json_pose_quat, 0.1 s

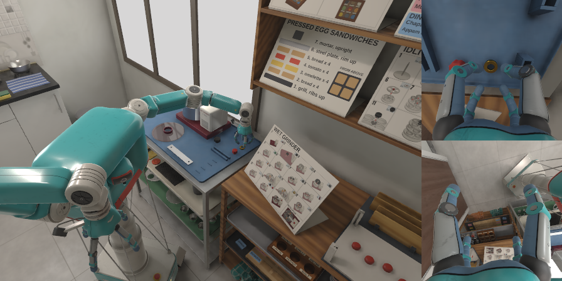R 315 -366 396, 0 0 -100, 0 100 0, 126, tips 0 -73 123, 72 0 123, 0 72 123, -72 0 123. L 527 549 52, 1 -1 -100, -29 96 -1, 46, tips 0 30 123, 29 0 124, 0 -30 123, -30 0 123. Base. Camera 667 -666 1035, -21 75 -63, 96 27 0
{"right": {"position": [0.315, -0.366, 0.396], "rotation": [0.001, 0.001, -1.000, 0.000], "gripper": 0.126, "thumb": [0.000, -0.073, 0.123], "index": [0.072, 0.000, 0.123], "middle": [0.000, 0.072, 0.123], "ring": [-0.072, 0.000, 0.123]}, "left": {"position": [0.527, 0.549, 0.052], "rotation": [0.005, -0.149, 0.989, -0.005], "gripper": 0.046, "thumb": [0.000, 0.030, 0.123], "index": [0.029, 0.000, 0.124], "middle": [0.000, -0.030, 0.123], "ring": [-0.030, 0.000, 0.123]}, "base": [0.000, 0.000, 0.000]}

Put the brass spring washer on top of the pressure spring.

{"left": {"position": [0.526, 0.550, 0.047], "thumb": [0.000, 0.029, 0.123], "ring": [-0.029, 0.000, 0.123]}}
